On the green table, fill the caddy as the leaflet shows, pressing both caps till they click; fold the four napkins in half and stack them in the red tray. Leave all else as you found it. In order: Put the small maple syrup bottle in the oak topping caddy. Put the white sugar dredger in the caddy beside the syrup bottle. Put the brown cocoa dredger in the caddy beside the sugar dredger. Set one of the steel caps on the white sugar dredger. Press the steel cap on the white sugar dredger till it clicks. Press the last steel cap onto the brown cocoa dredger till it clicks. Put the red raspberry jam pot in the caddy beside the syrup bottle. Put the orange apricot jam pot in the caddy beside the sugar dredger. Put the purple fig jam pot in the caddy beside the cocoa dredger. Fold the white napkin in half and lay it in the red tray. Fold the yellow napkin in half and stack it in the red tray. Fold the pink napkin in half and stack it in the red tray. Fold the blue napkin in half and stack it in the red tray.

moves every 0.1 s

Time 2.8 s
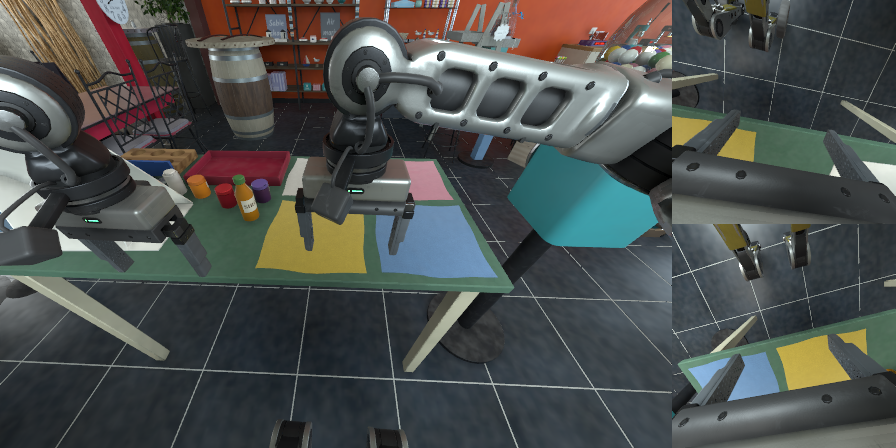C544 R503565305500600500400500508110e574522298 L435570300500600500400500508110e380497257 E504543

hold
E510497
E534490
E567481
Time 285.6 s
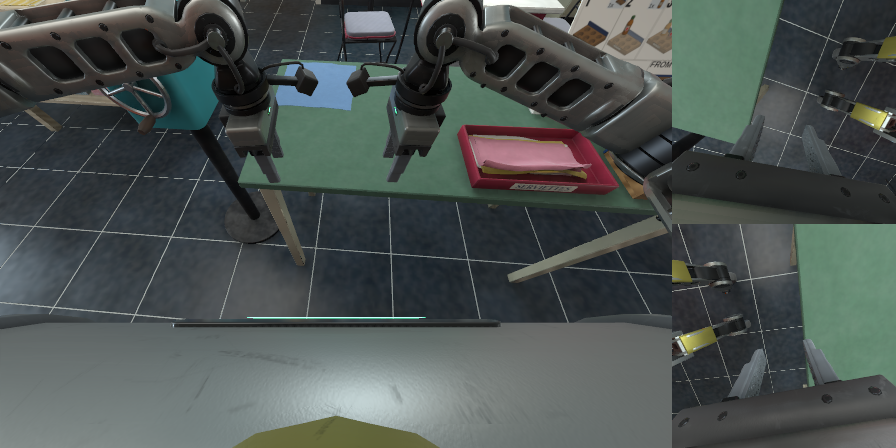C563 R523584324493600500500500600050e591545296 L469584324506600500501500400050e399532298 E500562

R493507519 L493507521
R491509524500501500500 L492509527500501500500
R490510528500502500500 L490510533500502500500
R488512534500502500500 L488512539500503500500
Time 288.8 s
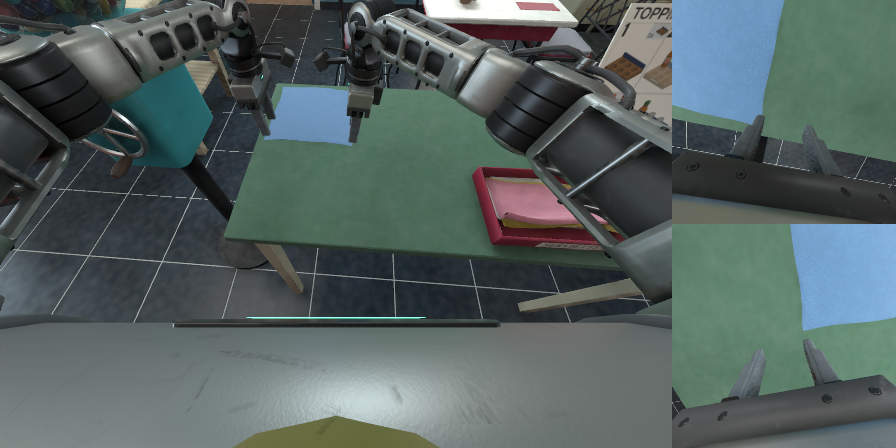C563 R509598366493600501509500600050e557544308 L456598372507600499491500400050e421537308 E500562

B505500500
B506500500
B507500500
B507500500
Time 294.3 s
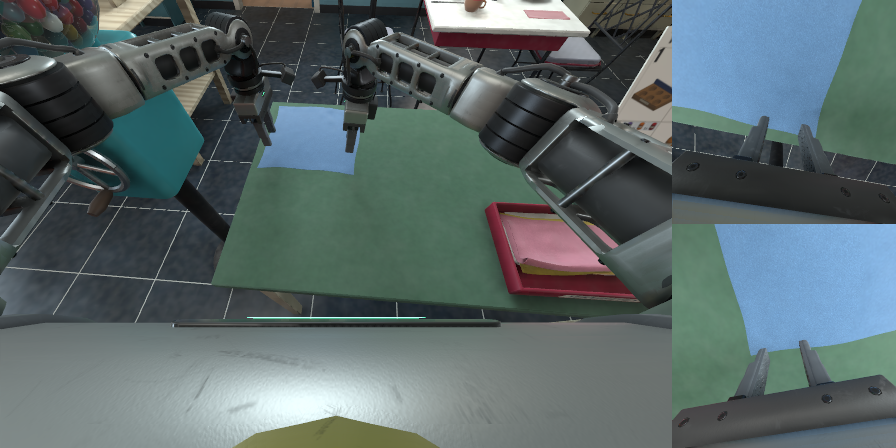C563 R507607363493600501509500600040e556548307 L455607369507600499491500400039e419541306 E500562

R495520494 L498521494
R496517495 L498517495
R497512496 L498512496
R498509497 L499509497
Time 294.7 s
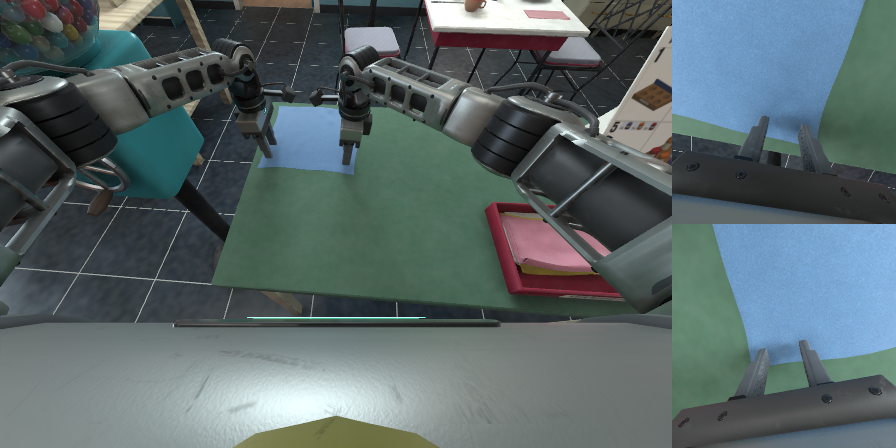C563 R505614361493600501509500600040e555552306 L454614367507600499491500400039e417545305 E500562

R499505499500499500500 L500505499
hold
L500500500
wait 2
R500500500 L500501500
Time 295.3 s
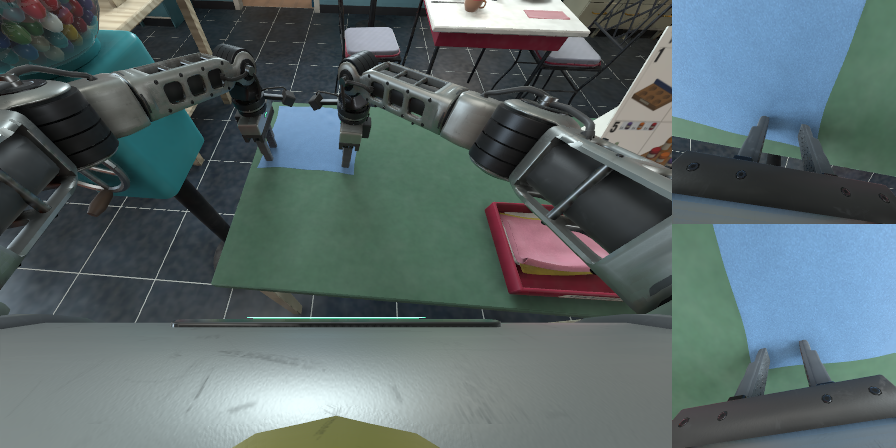C563 R505616360493600501508500600040e555552306 L454616367507600499491500400039e417546305 E500562

R500501500 L500502500
R500502500 L500503500
L500504500
L501504500
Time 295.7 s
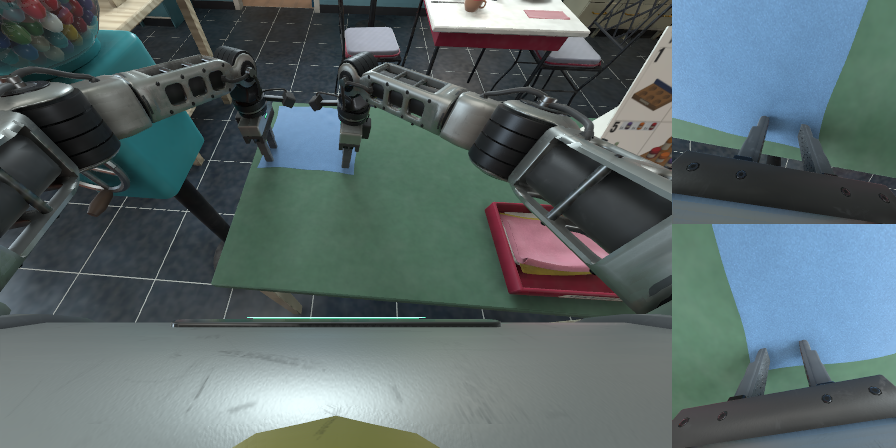C563 R505616360493600501508500600040e555553306 L454617367507600499491500400039e417546305 E500562

R500501500 L501504500
R499502500
R499502500
R499502498 L500504497
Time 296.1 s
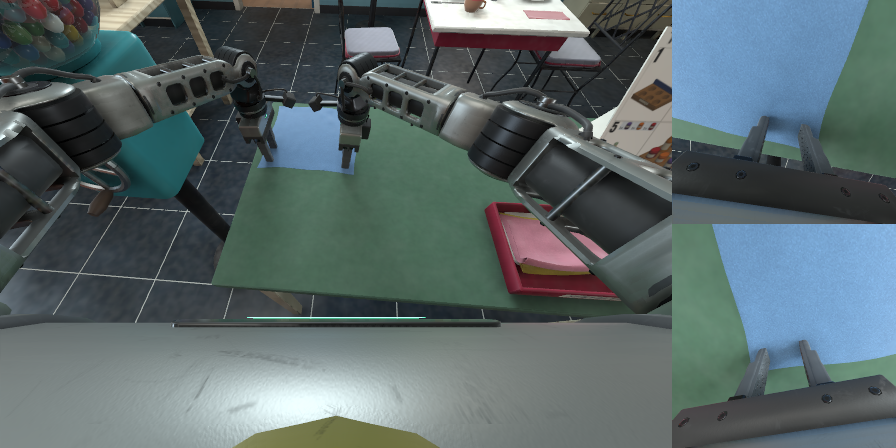C563 R505617361493600501508500600040e555553306 L454617367506600499491500400039e418546305 E500562

R499502495 L500504495
R499502491 L500503490
R499503488 L499504486
R500503485 L498504484
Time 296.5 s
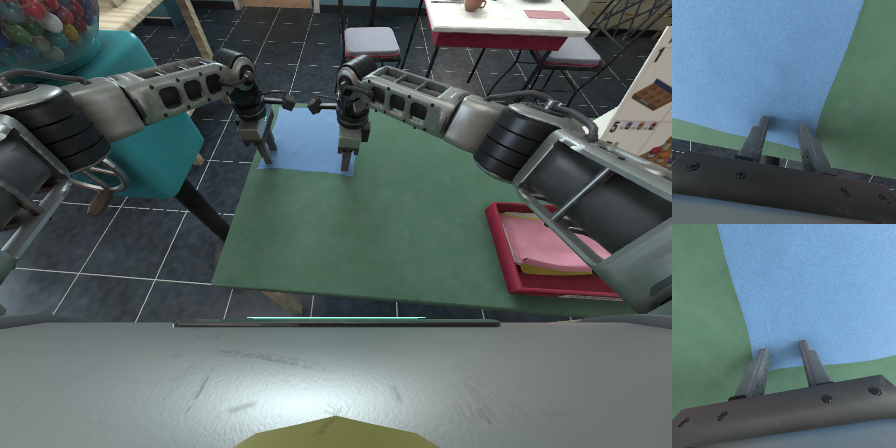C563 R504616358493600501508500600040e557554305 L454617364507600500491500400039e414546303 E500562

R500503483 L498504483
R499503483 L498504482499499500500
R499503483 L498504481
R499503482 L498504481
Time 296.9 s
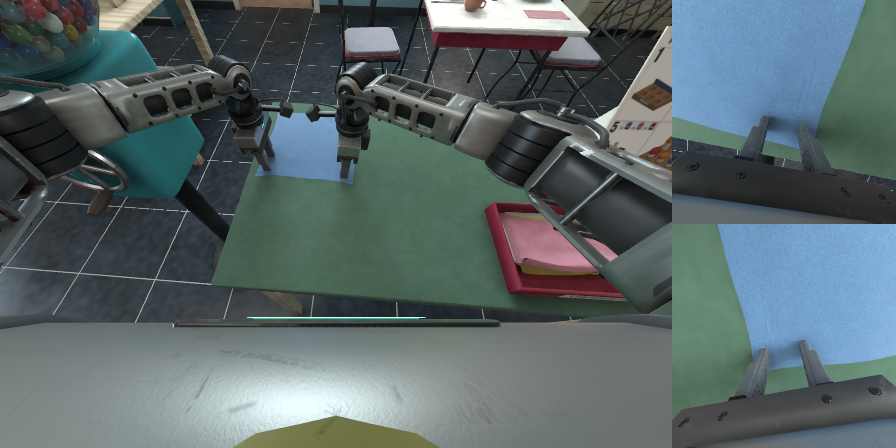C563 R503616352493600501508499600040e562555304 L453617358507600500492501400039e408546301 E500562

R500503482 L499505481
R500503482 L499505481
R499503483 L498505481
R499503484 L498505483
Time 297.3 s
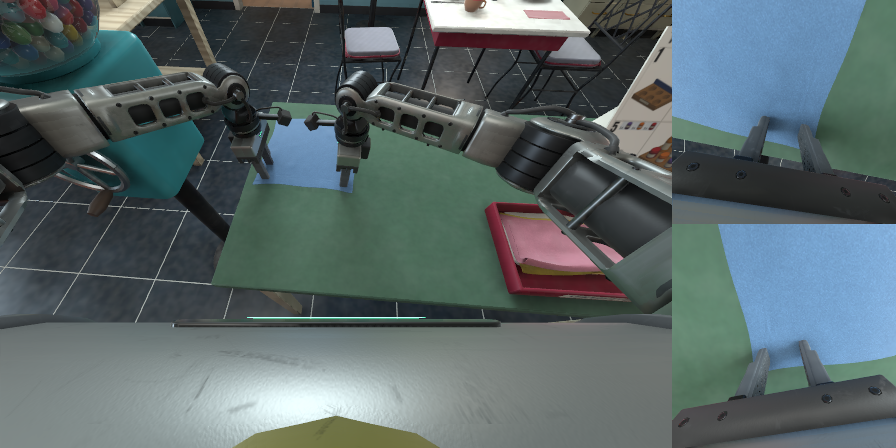C563 R503616344493600501508499600040e566557303 L453617351507600500492501400039e403546298 E500562

R499503486 L498504484499500500500
R500503488 L499504487
R500503491 L499505490
hold
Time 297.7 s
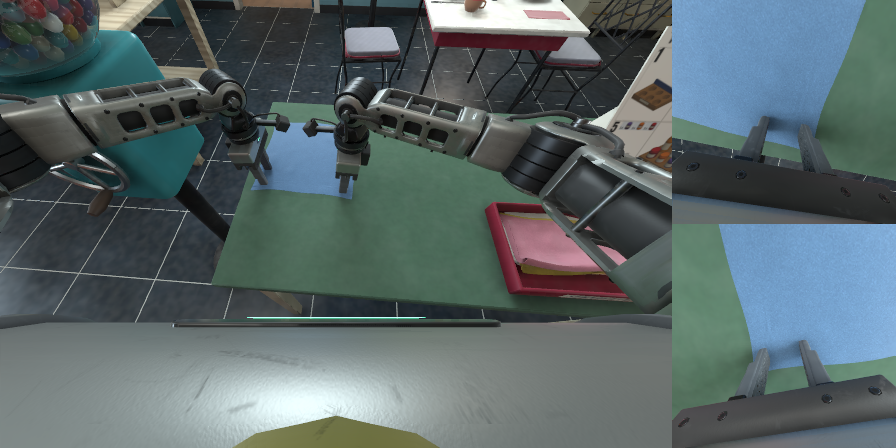C563 R502616340493600501508499600040e568557302 L452617347507600500492501400039e400546296 E500562

L499505495
R501503498
hold
L499504497
R501500499 L499501497
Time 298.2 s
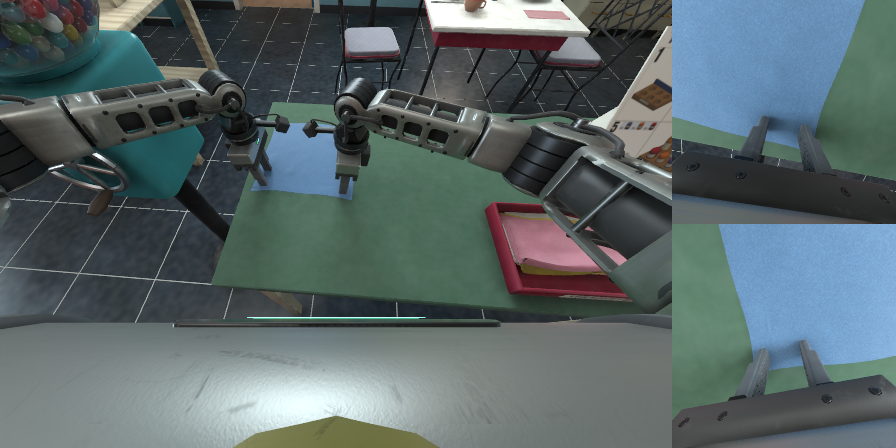C563 R502616340493600501508500600040e568557302 L452617346507600500492501400039e400546296 E500562

R501496499 L499497498
R501490502 L499491501
R501486506500500500504 L501487506500500500504
R503490514 L502490514
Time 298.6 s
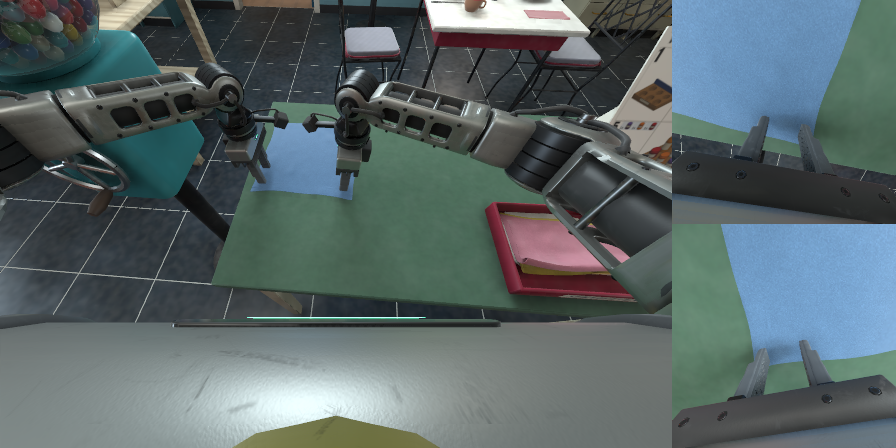C563 R503613340493600501508500600044e568556303 L452614347507600499492500400041e400544296 E500562

R505496521500500500503 L503495522500500500506
R506500525 L503499525
R505500525500501500503 L503500525500500500503
R505500525 L504500524
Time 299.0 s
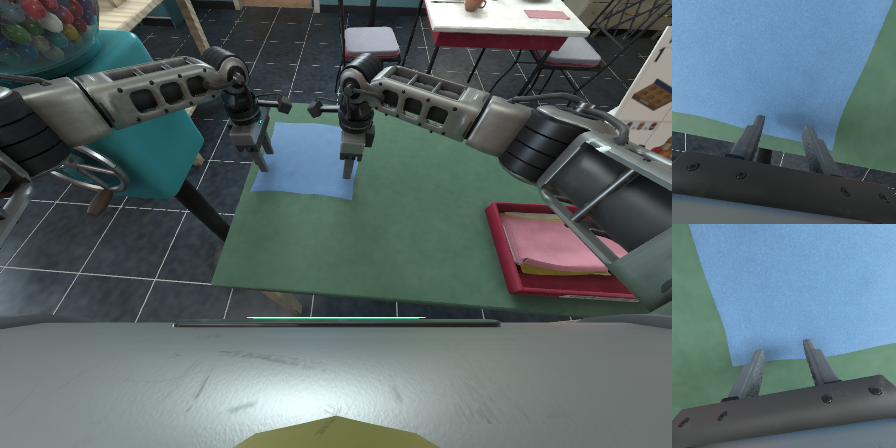C563 R505612349493600500508500600050e565553304 L453612355507600499492499400050e407544301 E500562

R505500524500500500500 L504500524
R505502522 L503501523
R504503519 L502503520
R503505514 L501506515
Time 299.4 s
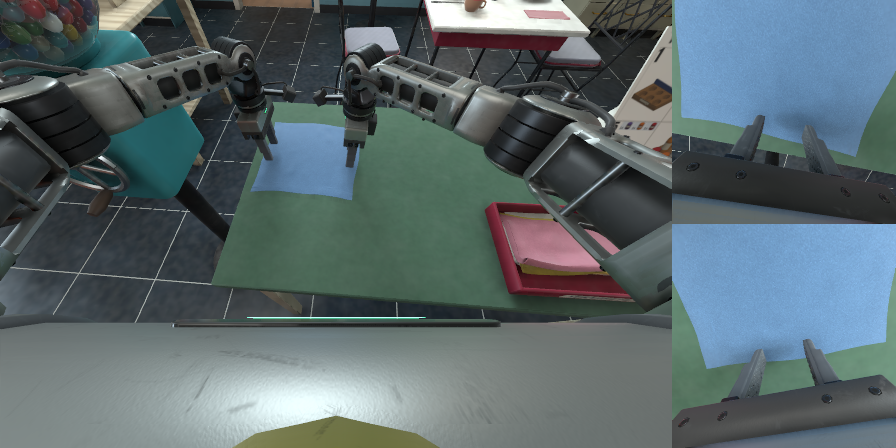C563 R507613360493600500509501600050e559551306 L455613366507600499492499400050e417544305 E500562

R501507511 L501507511
R501507507 L501507507
R500506504 L501505504
R500503502 L500503502
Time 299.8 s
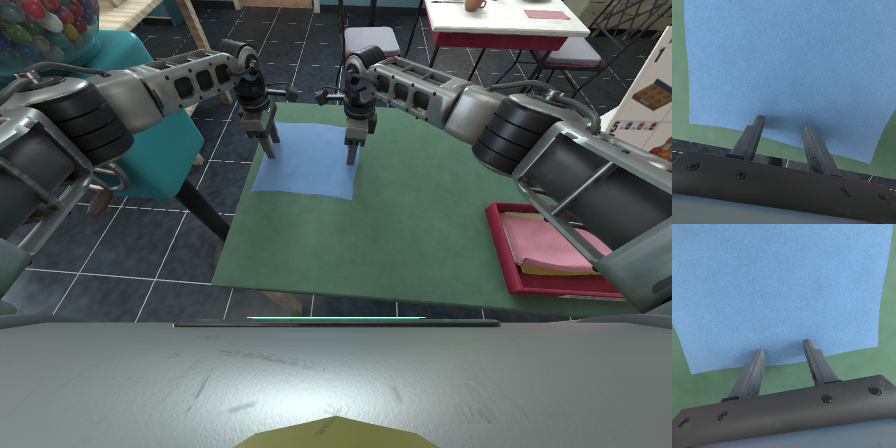C563 R508615363493600500509501600050e555551306 L455616370507600499492500400050e422546306 E500562

R500501501
hold
hold
hold
R500501500 L500502500
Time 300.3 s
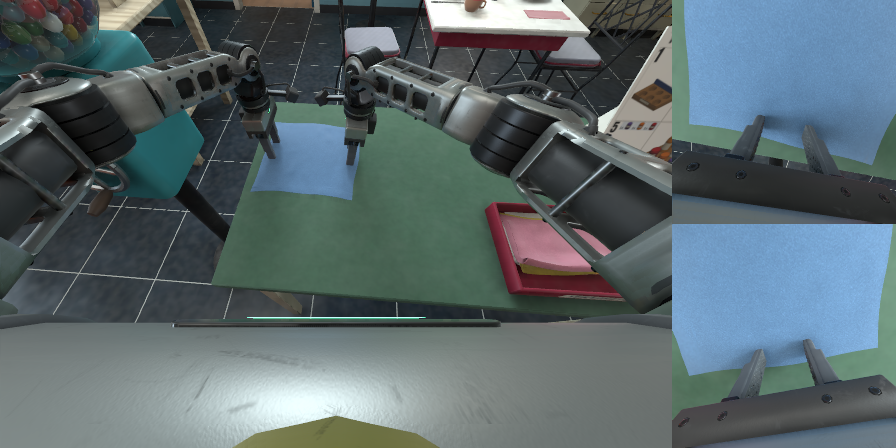C563 R508616363493600500509500600050e555551306 L455616370507600499492500400050e422546306 E500562

R500502500 L500503500
R500503500 L500504500
L500504500
R500501500 L500504500
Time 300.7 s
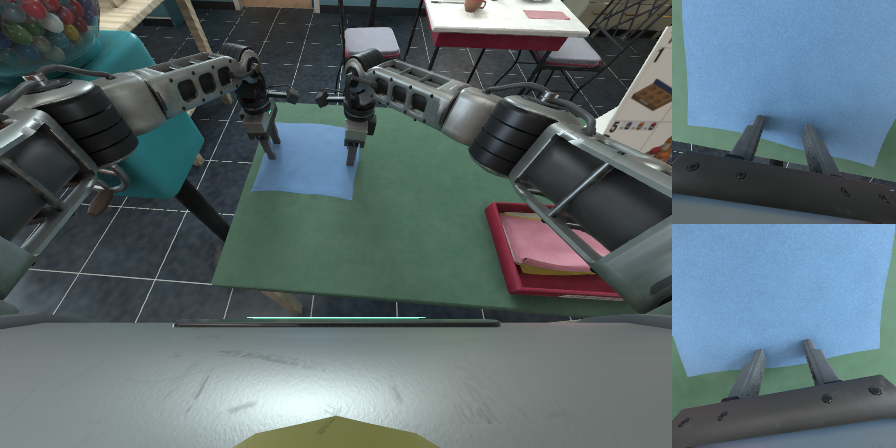C563 R508616363493600500509500600050e554552306 L455617370507600499492500400050e422546306 E500562

R500502500 L500505500
hold
R500502501 L500504500
R500503501 L500504500499500500500
R500503500500500500490 L500504500499500500490
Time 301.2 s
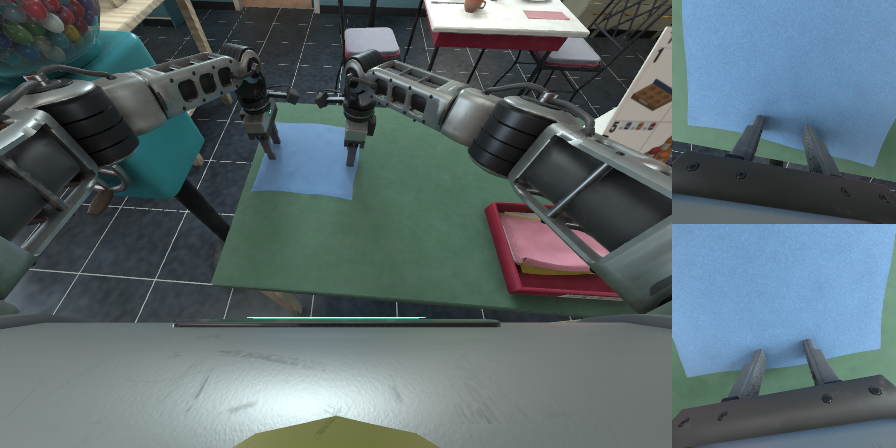C563 R508617364493600500509500600050e554552306 L455617370507600499492500400050e423546307 E500562

hold
hold
hold
R500504501499500500490 L500504499499500500490
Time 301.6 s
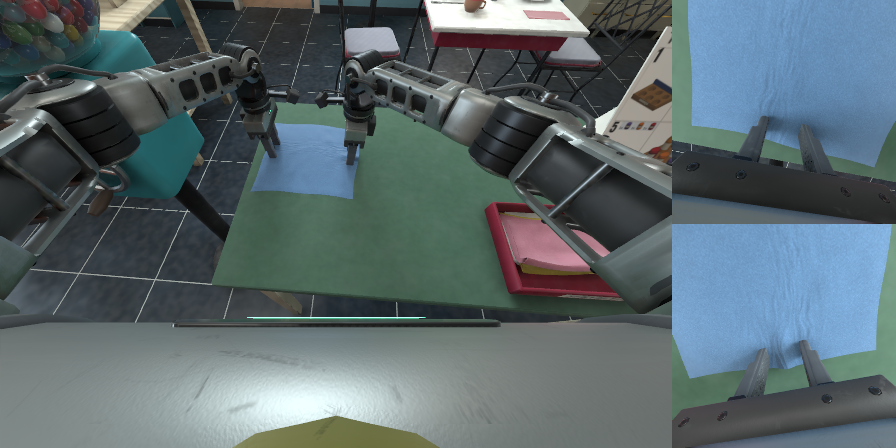C563 R508617363493600501509500600040e555552306 L455617370507600499492500400040e423546307 E500562

R500503501499500500490 L500504499499500500490
R500503500500500500490 L500505499499500500490
R500503500500500500490 L500505498499500500490
hold
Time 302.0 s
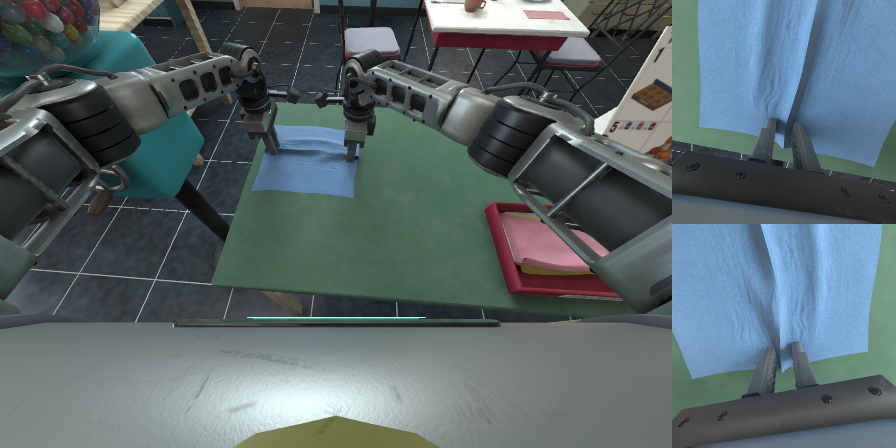C563 R508617364493600500508500600021e554552306 L455617370507600500492500400021e423546307 E500562

L500504498
R500504500500500500493 L500504498499500500492
L500505498
R500503499
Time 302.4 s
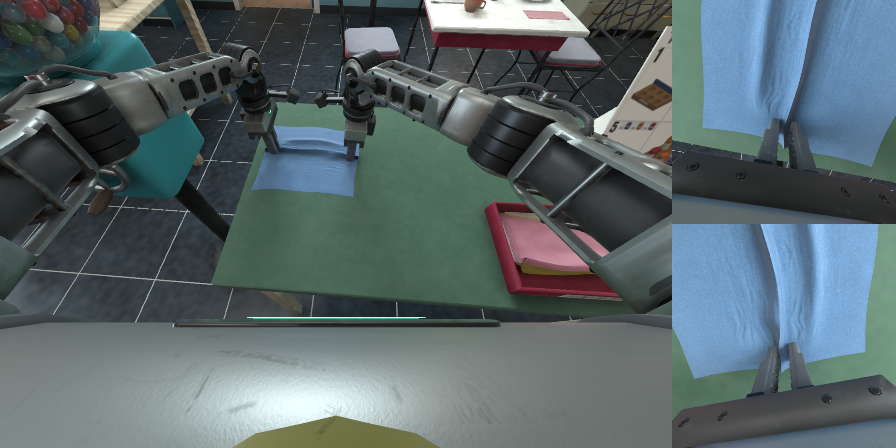C563 R508617364493600501508500600014e554552306 L456617370507600500492500400014e423546307 E500562

hold
R500503500499500500495 L500505498499500500495
hold
R500503500500500500495 L500505498499500500495
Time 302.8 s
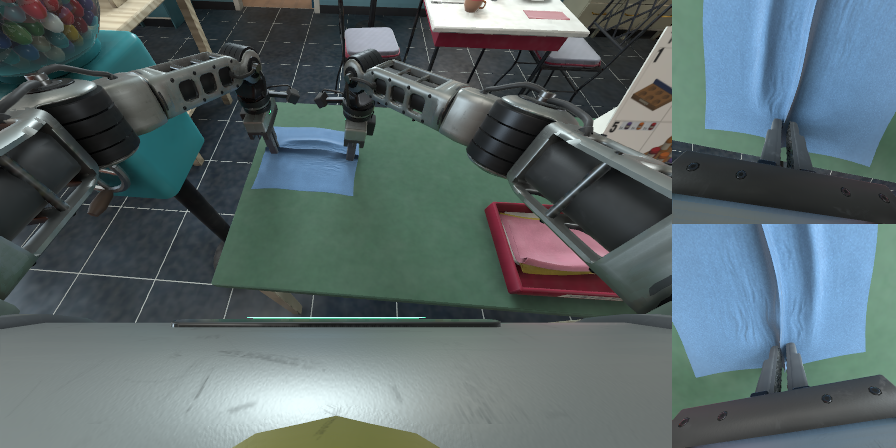C563 R508617364494600500508501600008e554551306 L456617370507600500492500400008e423546307 E500562

hold
hold
L500504499
R500504500
hold
L500505499
R500503500
hold
hold
R500504500
L500504499
hold
R500503500
L500505499
hold
hold
R500504500 L500504499
hold
hold
L500505499
R500503500
hold
hold
R500504500
L500504499
hold
R500503500
L500505499
hold
hold
R500504500 L500504499
hold
hold
L500505499
R500503500
hold
hold
R500504500
L500504499
hold
hold
R500503500 L500505499
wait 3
R500504500 L500504499
hold
hold
L500505499
R500503500
hold
hold
R500501500 L500503499
R500498500 L500500499
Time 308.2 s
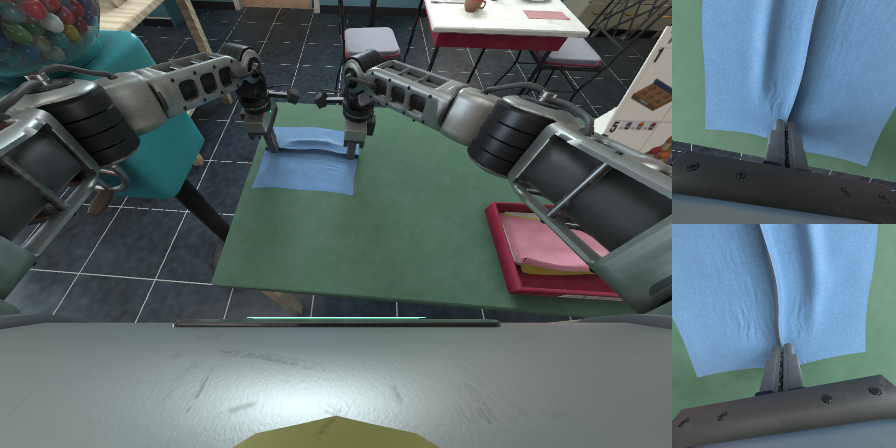C563 R508616363494600500508500600002e554552306 L456617370506600499492500400002e423546307 E500562

R500494500 L500496499
R500490500 L499491500
R500487500 L499486500
R500484501 L500483500
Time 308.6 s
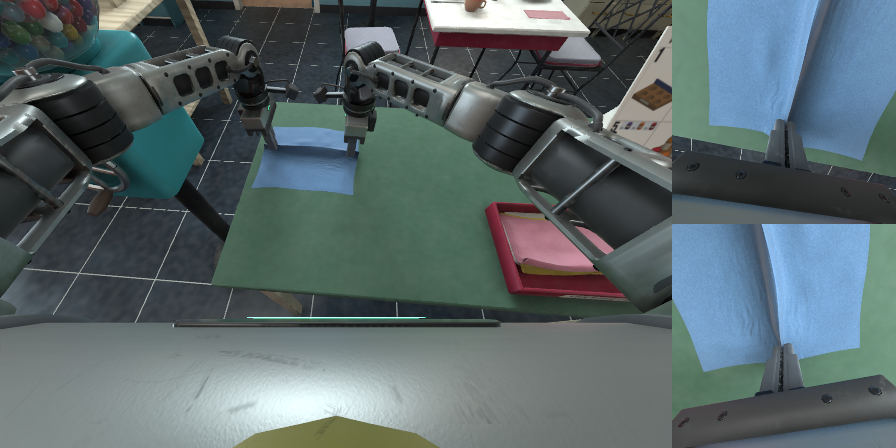C563 R508613363493600500508500600002e556550306 L455614370507600499492499400002e421544306 E500562

R500481501 L501481500
R501479500 L500479500
R501477500 L499476500
R500474500 L500474500
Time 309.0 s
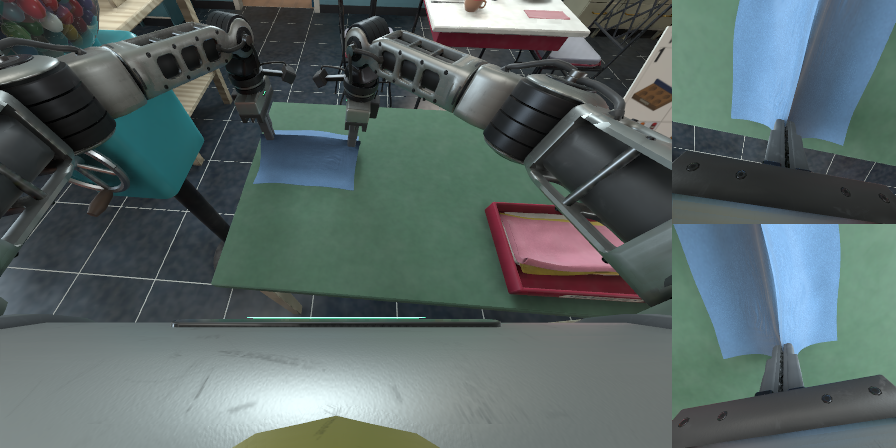C563 R508605363493600500508500600002e557546308 L455605370507600499492500400002e419540307 E500562

R500473500 L500473501
R500473500 L500474500
R500474500 L500473499
R500473499 L500473499
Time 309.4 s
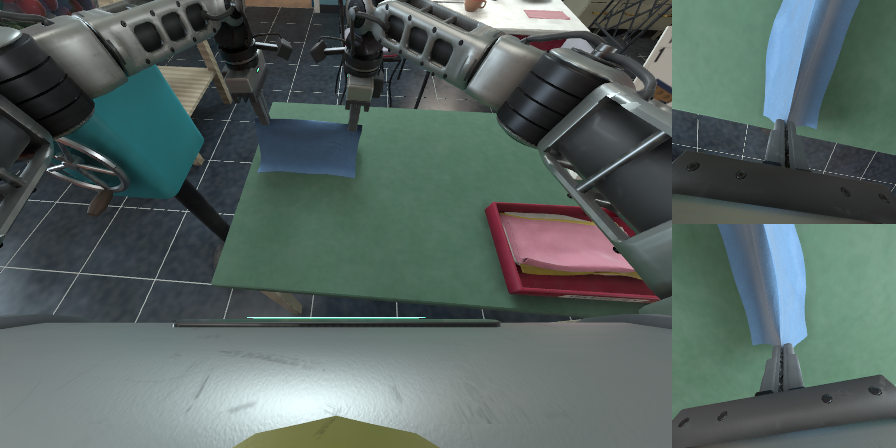C563 R508593363493600501508500600002e559540309 L455594370507600499492499400002e417535307 E500562

R500473496 L499473496
R500475493 L499474493
R499476490 L499476490
R499477488 L499477488
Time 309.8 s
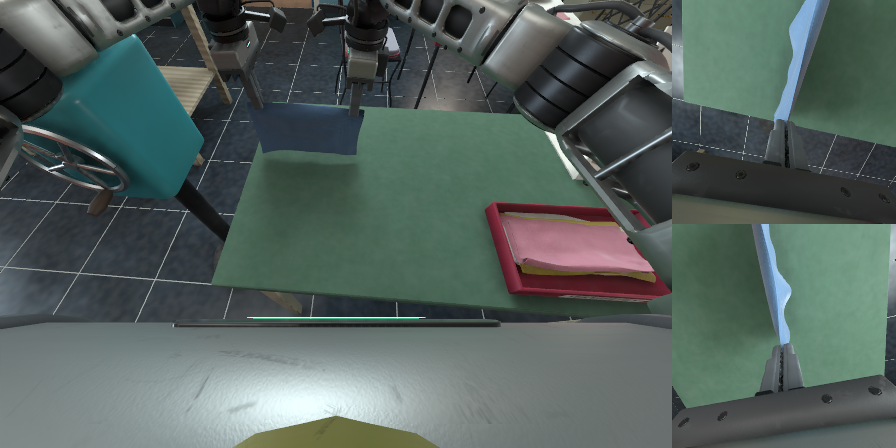C563 R508581361493600500508500600002e561536309 L455581367507600499492500400002e414530306 E500562

R499479488 L499480488
R499483488499501501500 L499482489
R499486490 L499486490
R500488492500500500500 L500488491
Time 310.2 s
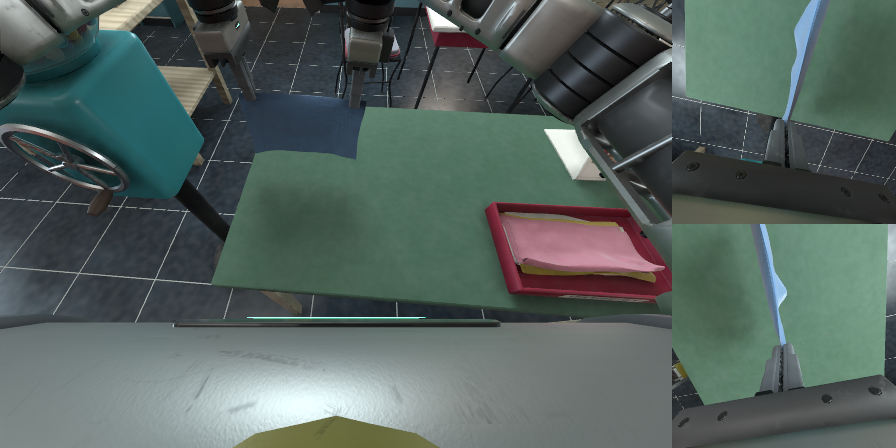C563 R507573356492600500509501600002e564533309 L455573362507600499492500400002e410526304 E500562

R500491494 L500491494
R500494495 L499494496
hold
hold
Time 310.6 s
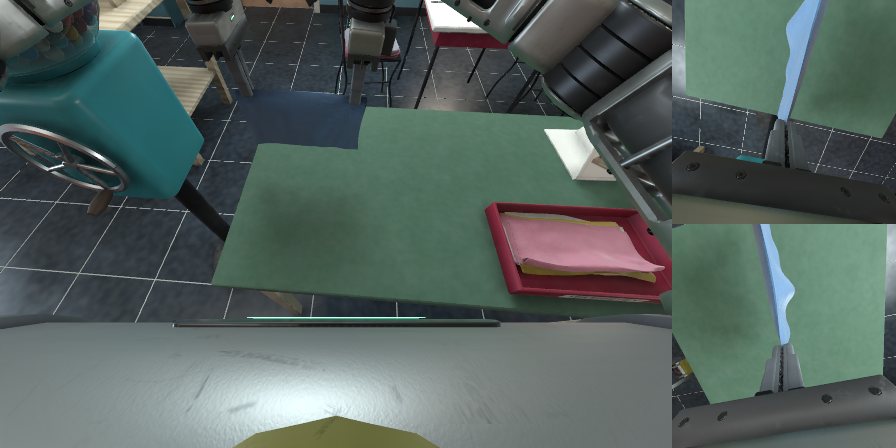C563 R507570354493600500509500600002e565532309 L455570360507600499492499400002e408525303 E500562

L500500500
hold
L500500500500501500500
hold
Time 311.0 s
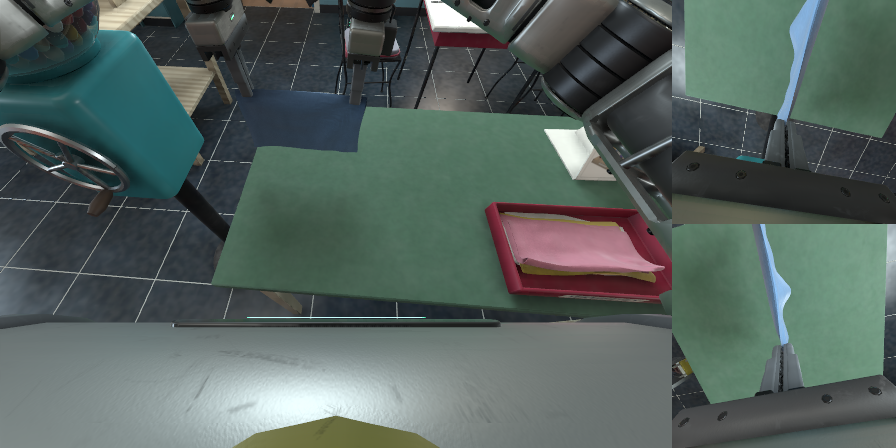C563 R507570354493600500509500600002e565532309 L455570360507600499491499400002e408525303 E500562

hold
hold
hold
hold
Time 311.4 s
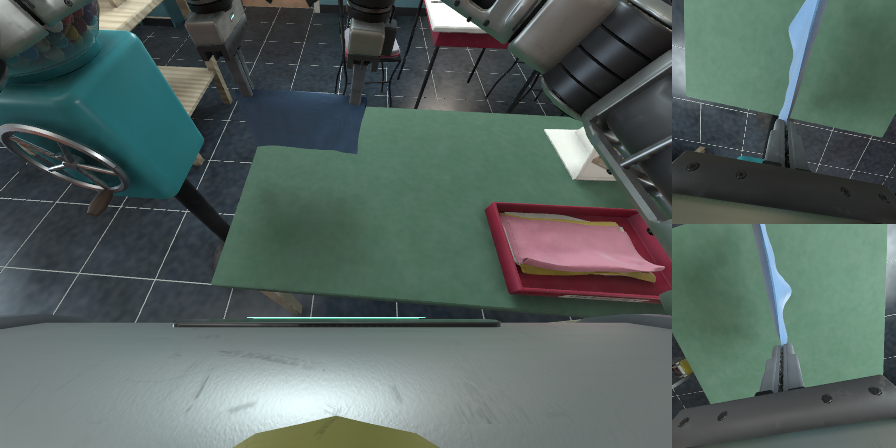C563 R507570354493600500509500600002e565532309 L455570360507600499491499400002e408525303 E500562

hold
hold
hold
hold
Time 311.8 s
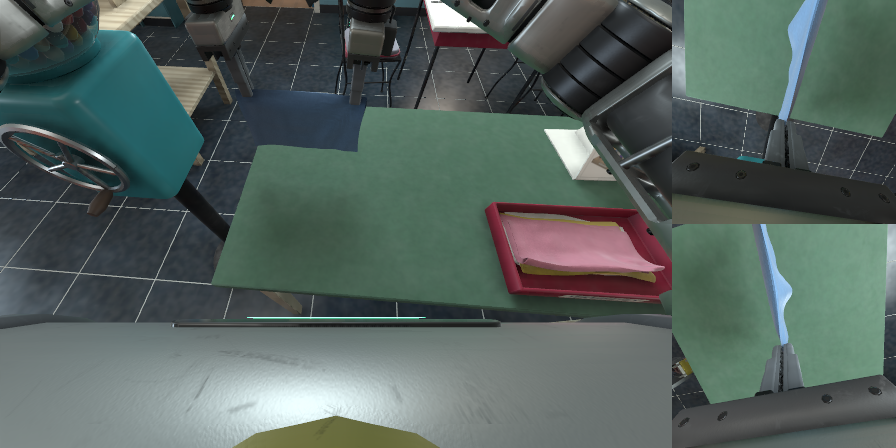C563 R507570354493600500509500600002e565532309 L455570360507600499491499400002e408525303 E500562

hold
hold
hold
hold
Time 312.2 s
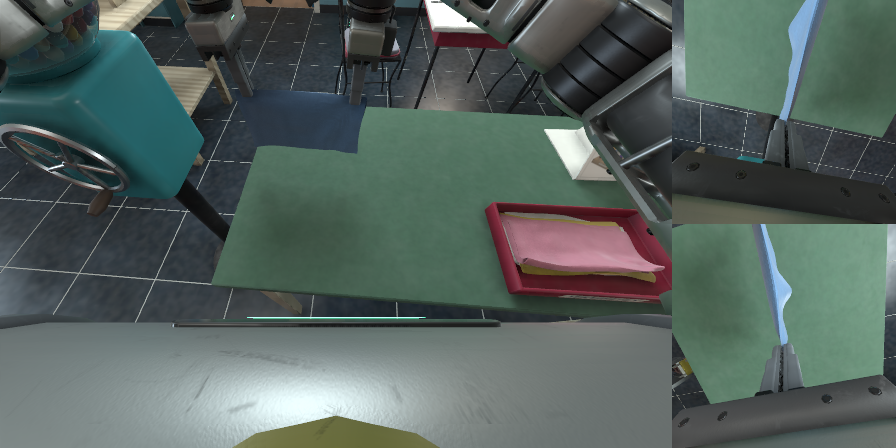C563 R507570354493600500509500600002e565532309 L455570360507600499491499400002e408525303 E500562

hold
hold
hold
B494500500
B482500500
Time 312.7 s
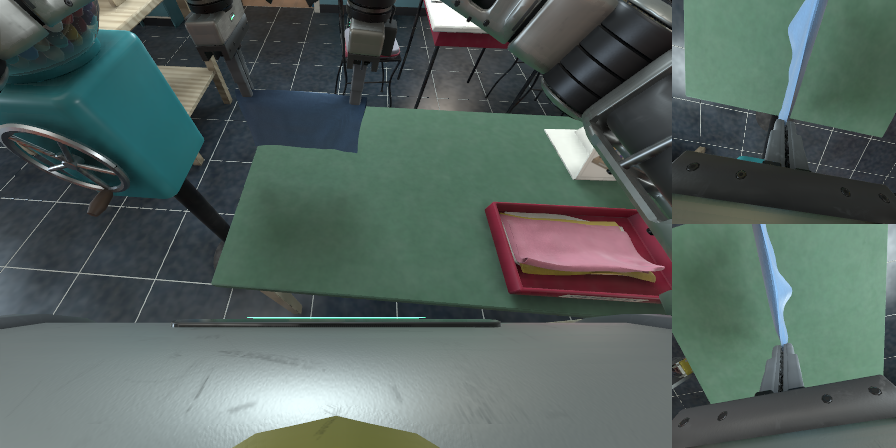C563 R507570354493600500509500600002e565532308 L455570360507600499491499400002e408525303 E500562

L500499498 B468500500
B455500500
B446500500
B440500500
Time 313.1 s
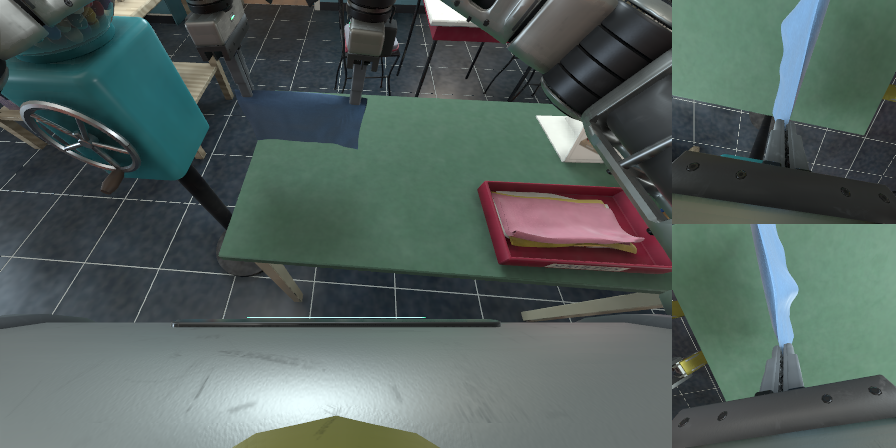C563 R507570354493600500509501600002e565532309 L455570360507600499491499400002e408525303 E500562

B438500501
B440500501
B444500500
B452500500
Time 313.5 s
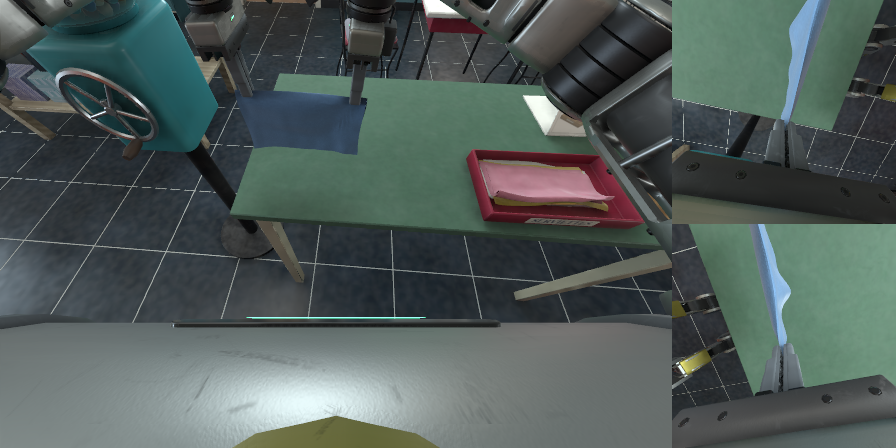C563 R507570354493600500509500600002e565532306 L455570360507600499491500400002e408525301 E500562

B462500500
B475500500
B489500500
B498500497
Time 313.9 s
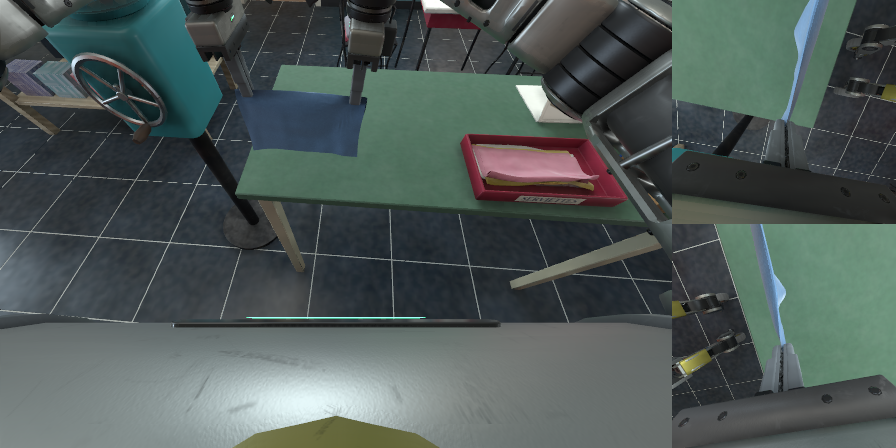C562 R507570354493600501509500600002e565532309 L455570360507600499491500400002e408525304 E500562

B501500489
R500500500 B501500479
B500500469
R501500500 L501500500 B499500460
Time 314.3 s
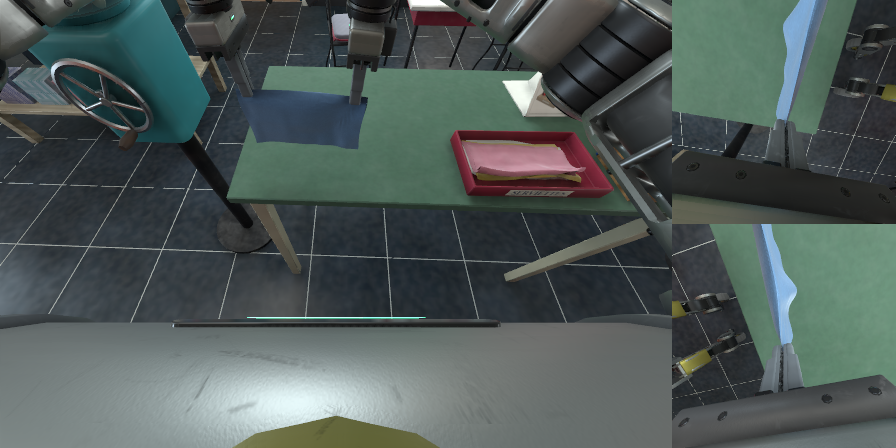C563 R507570354493600500509500600002e565532309 L455570360507600499491499400002e408525303 E500562

B499500452
L501500500 B500500445
R501500500 L501500501 B500500438
B500500432
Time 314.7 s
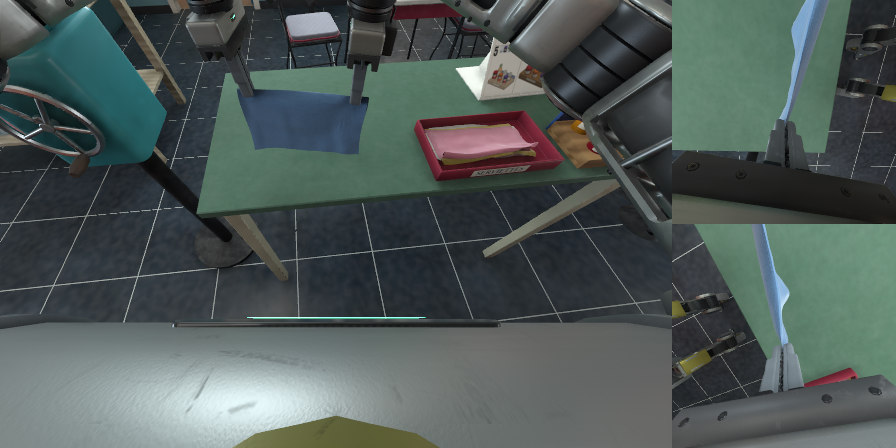C563 R507570354493600500509500600002e566532309 L455570360507600499491499400002e409525303 E500562

B500500427
B500500423
L500500500 B500500421
R501500500 B500500419
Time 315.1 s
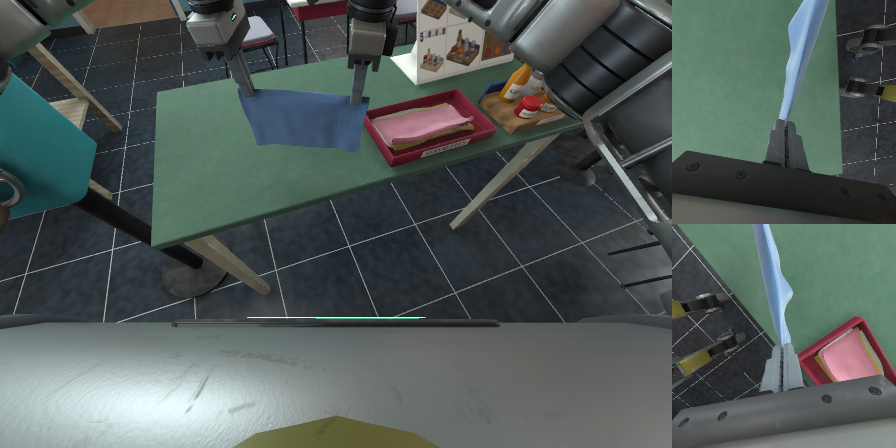C563 R507570354493600500509500600002e566532309 L455570360507600499491499400002e409525304 E500562

B500500419
B500500420
B500500421
B500500424
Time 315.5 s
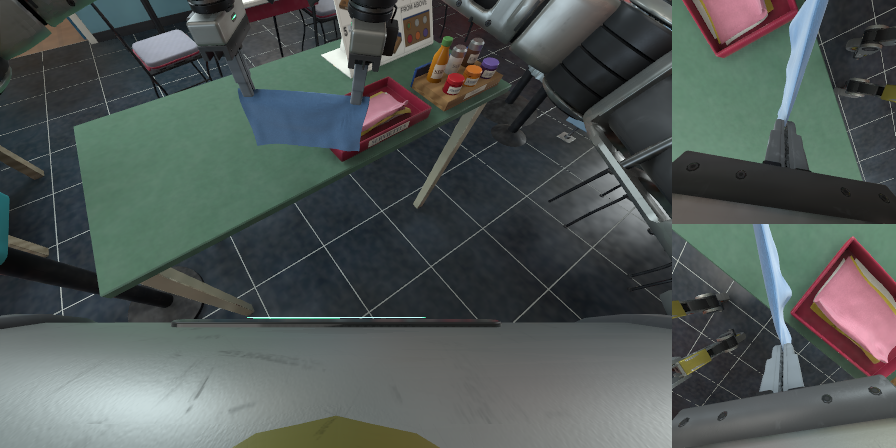C563 R508570354493600500509500600002e566532309 L455570360507600499491499400002e409525304 E500562

B500500429
B500500434
B500500440
R499500500 B500500447
